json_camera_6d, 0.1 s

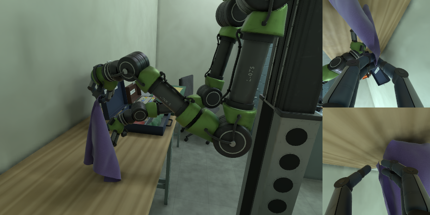R -270 176 893, -50 78 -38, 79 23 -57, 23, tips 0 -20 145, 12 19 146, -12 19 146. L -230 -37 748, -39 52 76, -88 -45 -14, 0, tips 0 3 145, 12 -3 147, -12 -3 146. Base. Camera 1356, 5 -95 -31
{"right": {"position": [-0.270, 0.176, 0.893], "rotation": [0.354, 0.585, 0.730, 0.791, 0.228, -0.567], "gripper": 0.023, "thumb": [0.000, -0.020, 0.145], "index": [0.012, 0.019, 0.146], "middle": [-0.012, 0.019, 0.146]}, "left": {"position": [-0.230, -0.037, 0.748], "rotation": [-0.271, 0.726, -0.632, -0.879, -0.454, -0.145], "gripper": 0.000, "thumb": [0.000, 0.003, 0.145], "index": [0.012, -0.003, 0.147], "middle": [-0.012, -0.003, 0.146]}, "base": [0.000, 0.000, 0.000]}

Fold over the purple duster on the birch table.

{"right": {"position": [-0.276, 0.182, 0.885], "rotation": [0.354, 0.584, 0.730, 0.792, 0.228, -0.567], "gripper": 0.023, "thumb": [0.000, -0.020, 0.146], "index": [0.012, 0.019, 0.146], "middle": [-0.012, 0.020, 0.146]}, "left": {"position": [-0.230, -0.037, 0.748], "rotation": [-0.272, 0.725, -0.632, -0.879, -0.455, -0.144], "gripper": 0.000, "thumb": [0.000, -0.027, 0.124], "index": [0.012, 0.024, 0.131], "middle": [-0.012, 0.019, 0.133]}, "base": [0.000, 0.000, 0.000]}
